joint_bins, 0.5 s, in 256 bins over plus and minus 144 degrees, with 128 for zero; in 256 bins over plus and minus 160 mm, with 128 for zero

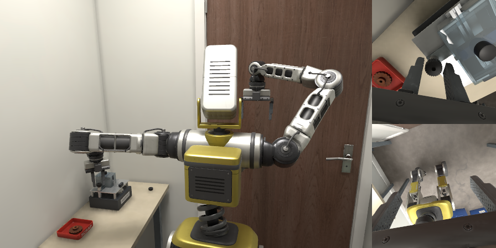R joints 148 32 -107 101 -40 98 -115, 322 -114 465, 0 0 -100, 0 -100 0, 110. L joints 76 121 -95 98 -85 72 19, 162 618 135, 0 0 -100, 69 -73 0, 32. Torso joints 445. Base. Camera -868 -159 707, 93 29 -23, 29 -96 -2

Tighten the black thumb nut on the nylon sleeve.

128 128 128 128 128 128 128 255 125 128 129 128 129 127 181 75 128 128 128 128
